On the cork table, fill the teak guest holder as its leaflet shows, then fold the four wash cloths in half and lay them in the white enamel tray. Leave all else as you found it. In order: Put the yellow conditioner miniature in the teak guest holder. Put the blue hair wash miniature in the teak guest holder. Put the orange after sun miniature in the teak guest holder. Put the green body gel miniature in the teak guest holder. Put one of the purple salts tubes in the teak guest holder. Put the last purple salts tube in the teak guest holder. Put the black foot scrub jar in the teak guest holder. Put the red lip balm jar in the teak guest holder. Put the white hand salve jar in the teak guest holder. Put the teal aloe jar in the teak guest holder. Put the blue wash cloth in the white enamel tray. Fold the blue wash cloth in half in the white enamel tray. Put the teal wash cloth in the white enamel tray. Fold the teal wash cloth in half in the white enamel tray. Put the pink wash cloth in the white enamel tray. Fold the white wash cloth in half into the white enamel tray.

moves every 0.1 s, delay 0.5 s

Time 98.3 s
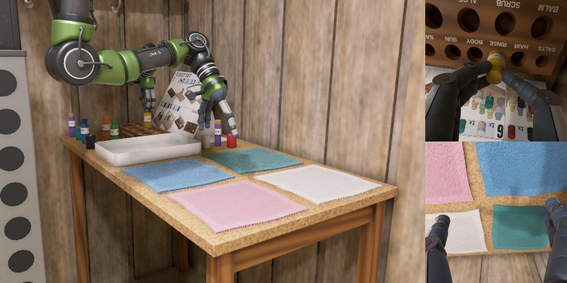C512 R504549530514598510441500581126t500425646i512574647m488574647e418503485 L426557679502600498442503582012t500515644i512486646m488486646e379502600

hold
L500501499
L500501500
hold
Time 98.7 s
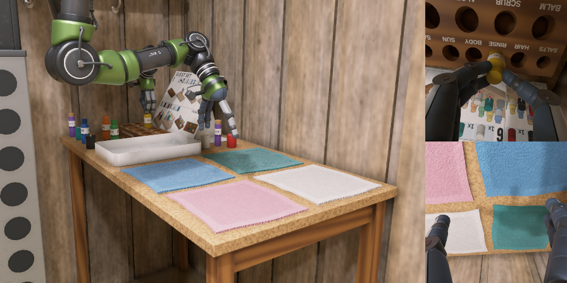C512 R504549530514598510441500581126t500425646i512574647m488574647e418503485 L426559679502600498442503582012t500515644i512486646m488486646e379502600

hold
L499501499
hold
hold
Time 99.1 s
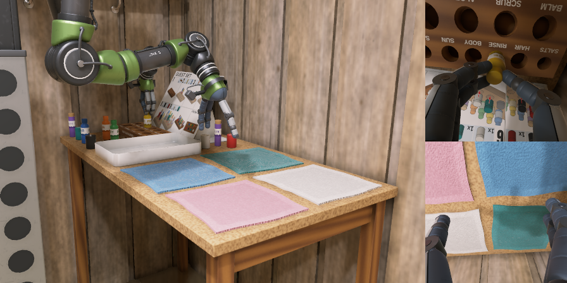C512 R504549530514598510441500581126t500425646i512574647m488574647e418503485 L426560679502600498442503582012t500515644i512486646m488486646e379502600

Lt500492497i500508497m500508497
Lt500497499i500503499m500503499
Lt500501500i500499500m500499500
Lt500502500i500498500m500498500
Lt500503500i500497500m500497500
Lt500504500i500496500m500496500
Lt500506500i500493500m500494500
Lt500504501i500495500
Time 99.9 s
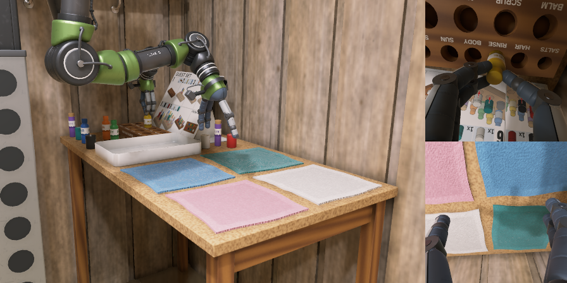C512 R504549530514598510441500581126t500425646i512574647m488574647e418503485 L426560679502600498442503582013t500516645i512486646m488485646e379502600

hold
hold
hold
hold
L499494499t500501500
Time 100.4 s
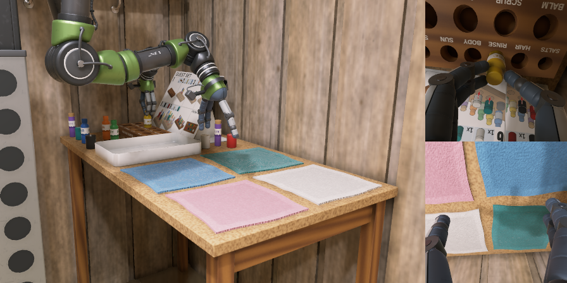C512 R504549530514598510441500581126t500425646i512574647m488574647e418503485 L426561679502600498442503582022t500520645i512481646m488481646e379502600

L498488499t500502500i500498500m500498500
L496477497
L491469494500499500500t500503500i500497500m500497500
L480471487499495501500
L467480480499491503500t500503500i500497500m500497500
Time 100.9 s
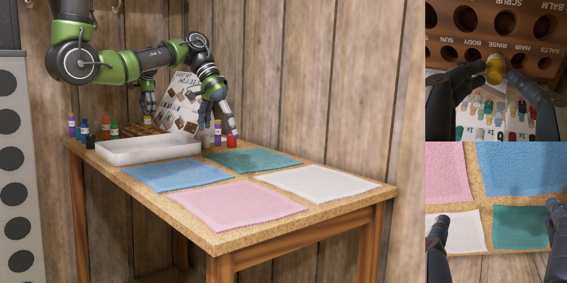C512 R504549530514598510441500581126t500425646i512574647m488574647e418503485 L426560679502600498442503582028t500523646i512478646m488478646e379502600

L458491474498488504500
L454497472498487505500t500502500i500497500m500497500
L453501470498487505500
L453503469498487505500t500502500
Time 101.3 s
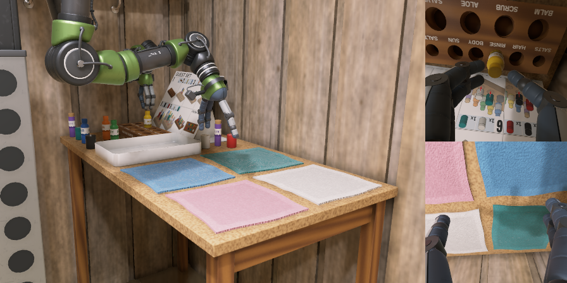C512 R504549530514599510441500581126t500425646i512574647m488574647e418503485 L425554678502600498442503582031t500525646i512476646m488476647e378502599

L454504468498486504500t500501500
L455504467497485502500t500501500i500499500
L455504465497485501500
L456505464497485500500
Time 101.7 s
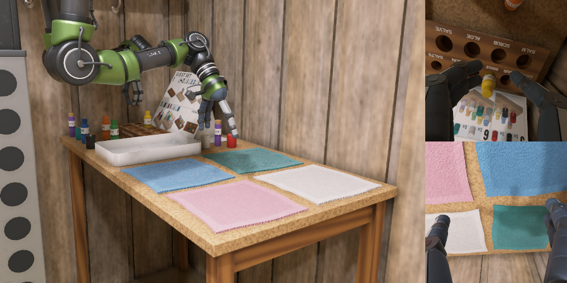C512 R504549530514598510441500581126t500425646i512574647m488574647e418503485 L410549669498600496431502572038t500528646i512473647m488473647e371504592

L457506464498485500500
L459506464498485500500m500499500
L464505468498486500500
L470504474498489500500
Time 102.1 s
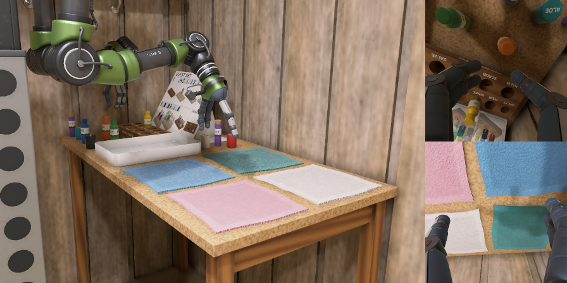C512 R504549530514598510441500581126t500425646i512574647m488574647e418503485 L394550657496600492419501559040t500529646i512472647m488472647e363504581

L479503482499492500500
L486502488
L493501494500498501500
hold
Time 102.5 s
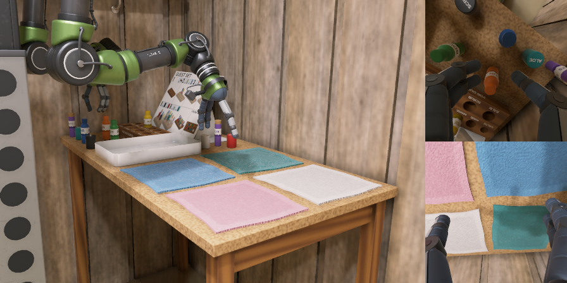C512 R504549530514598510441500581126t500425646i512574647m488574647e418503485 L381552645498599489410503544041t500529646i512472647m488472647e356502568

L499500499
hold
hold
L499502500
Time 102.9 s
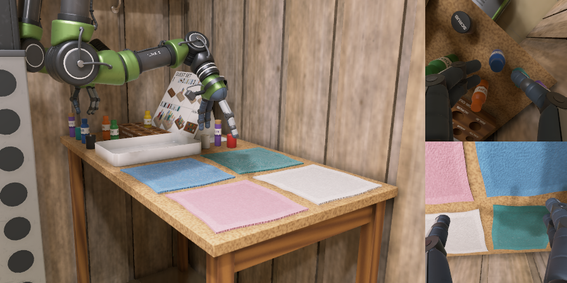C512 R504549530514598510441500581126t500425646i512574647m488574647e418503485 L372553637500599488406504534041t500529646i512472647m488471647e354500559

L499505500t500499500
L499511500t500496499i500503500m500503500
L499515499499499499500t500497500
L499517499t500496499m500503499
L499516499t500499500m500502500
L500512499t500497499i500502499m500503499
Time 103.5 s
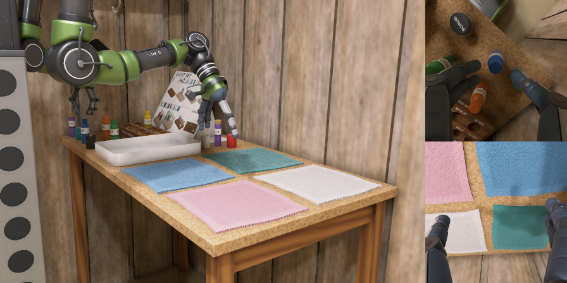C512 R504549530514598510441500581126t500425646i512574647m488574647e418503485 L372554637499599488406503534041t500529646i512472647m488471647e354500559

L500508499t500501500i500501500m500501500
L500504500
hold
hold
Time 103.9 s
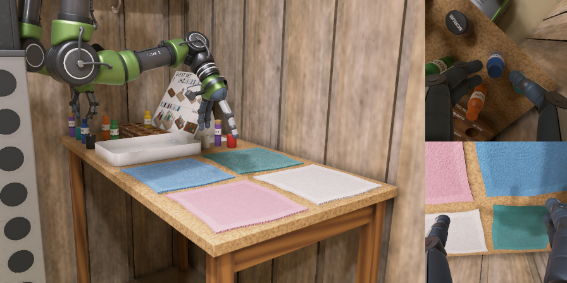C512 R504549530514598510441500581126t500425646i512574647m488574647e418503485 L371559637500599487406504533035t500526645i512474647m488474646e355500559

hold
Lt500496500i500505500m500504500
hold
Li500505500
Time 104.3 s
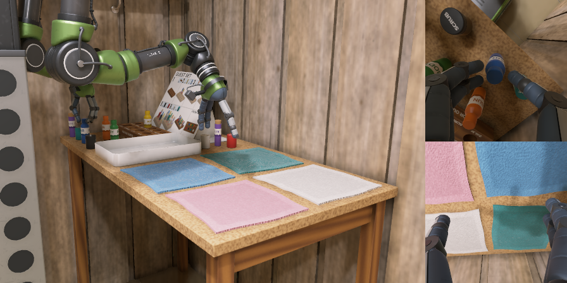C512 R504549530514598510441500581126t500425646i512574647m488574647e418503485 L371562636500599487406504533033t500526645i512475646m488475646e355500559

Lt500496500i500505500m500504500
Li500505500m500504500
Lt500496500i500505500
Lt500496500i500505500m500504500
Li500505500m500504500
Lt500496501i500505500
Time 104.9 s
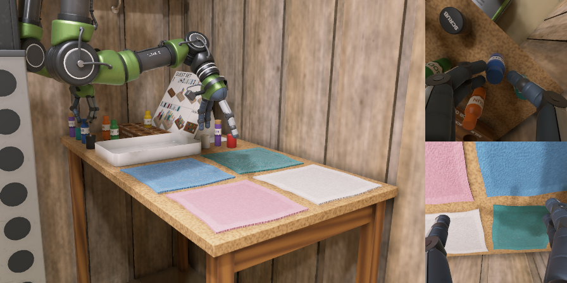C512 R504549530514598510441500581126t500425646i512574647m488574647e418503485 L371562637500599487406504533027t500523645i512479646m488479646e355500559

Lt500501501i500500499m500504501
Li500499499m500504500
L499500499t500498499i500502499m500500499
Lt500492497i500506499m500502499
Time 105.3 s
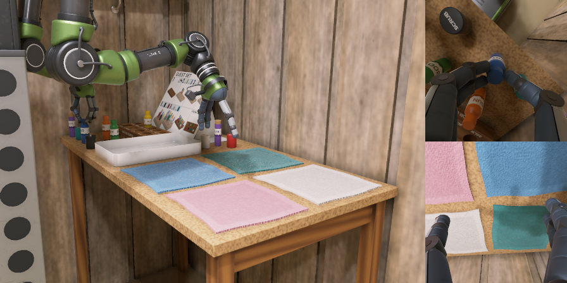C512 R504549530514598510441500581126t500425646i512574647m488574647e418503485 L371562637500599487406504533018t500519645i512485647m488483646e355500559

Lt500488496i500509498m500504498
Lm500506498
Li500509497m500507498
hold
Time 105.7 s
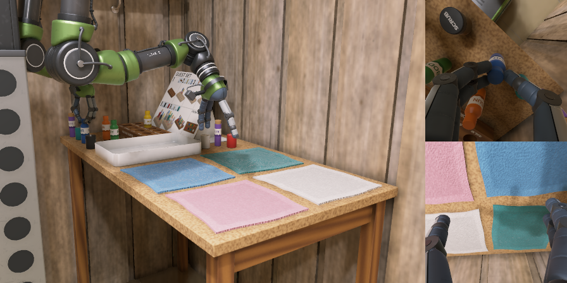C512 R504549530514598510441500581126t500425646i512574647m488574647e418503485 L371562637500599487406504533015t500518646i512486647m488485647e355500559

hold
L500495500i500510496m500507497
L500489500
L500478501t500490496
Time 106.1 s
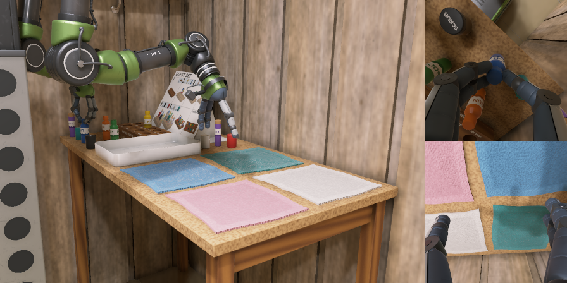C512 R504549530514598510441500581126t500425646i512574647m488574647e418503485 L371562636500599487406504533013t500516645i512486647m488485646e355500559

L500469504500501500500
L500464514500503500500t500489496i500511496m500508497
L501466526500505500500t500488496i500512496m500509497
L502476539500507500500
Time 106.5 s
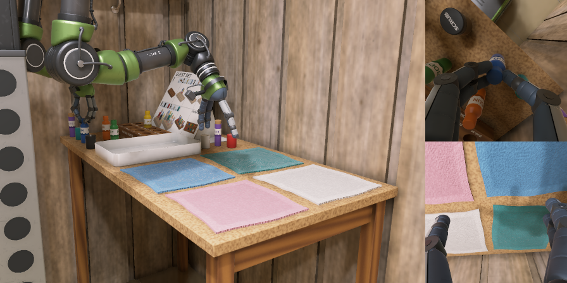C512 R504549530514598510441500581126t500425646i512574647m488574647e418503485 L371562636500599487406504533012t500516645i512487647m488486646e355500559

L503488547499509500500t500488495
L507496550499510500500i500512495
L512498549500511500500
L521499544500513500500
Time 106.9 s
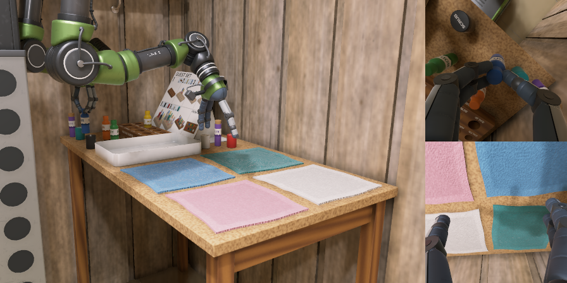C512 R504549530514598510441500581126t500425646i512574647m488574647e418503485 L372551639499599487406504535012t500516645i512487647m488486646e355500560

L530500538500515500500
L539500531500515500500
L544500526500514500500
L546501524500514499500
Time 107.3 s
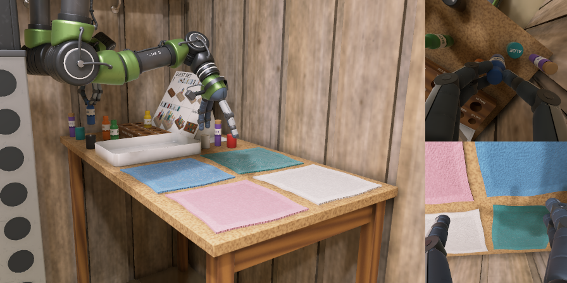C512 R504549530514598510441500581126t500425646i512574647m488574647e418503485 L373546656498599486411505545012t500515645i512487647m488486646e362503573

L546501523500514499500
L545501523500514499500
L545501523499514499500
L544502522499513499500
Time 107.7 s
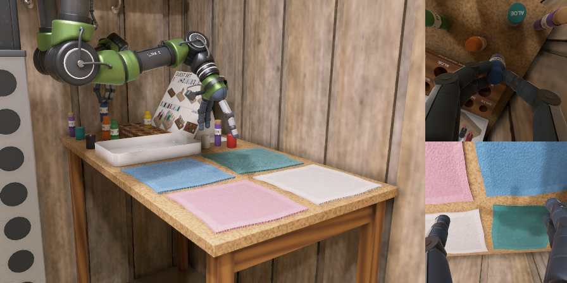C512 R504549530514598510441500581126t500425646i512574647m488574647e418503485 L384547670495599486420505560012t500516645i512487647m488486646e367504587

L542504520500512499500
L536506516500508499500
L530508511
L521508507
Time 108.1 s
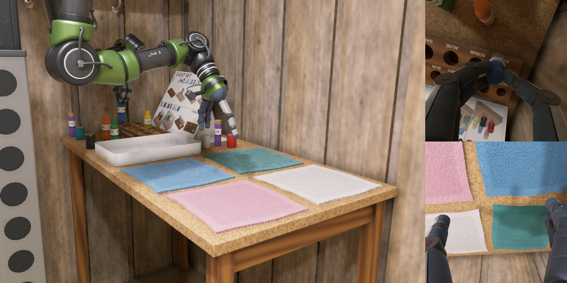C512 R504549530514598510441500581126t500425646i512574647m488574647e418503485 L400547679493599486432505573012t500516645i512487647m488486646e373503598

L513506504
L506502502
L502500500
hold
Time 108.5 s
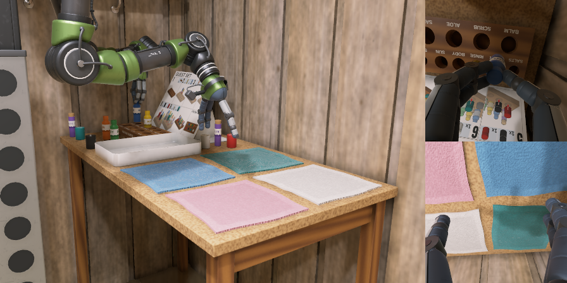C512 R504549530514599510441500581126t500425646i512574647m488574647e418503485 L414549686492599486441506581012t500516645i512487647m488486646e381500608

hold
L499500499
hold
L499502499t500489496i500513495
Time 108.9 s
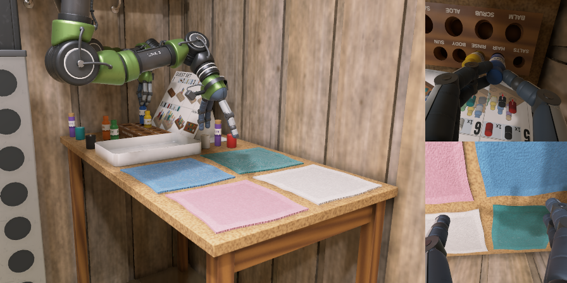C512 R504549530514598510441500581126t500425646i512574647m488574647e418503485 L420552689492599486442507581012t500516645i512487647m488486646e384498611

L499502499
L499504499
L499504499
L499505499
L499506499
L499506499
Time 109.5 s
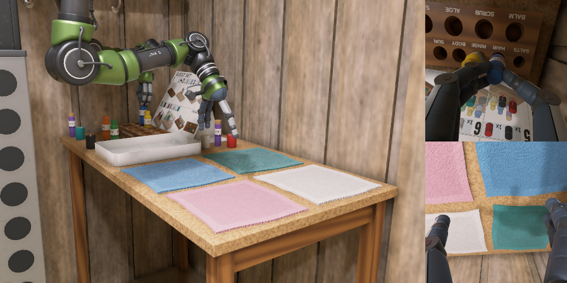C512 R504549530514599510441500581126t500425646i512574647m488574647e418503485 L420552689492599486442507581012t500516645i512487647m488486646e384498611

L499506500
L500505500
L500505499
L500505499
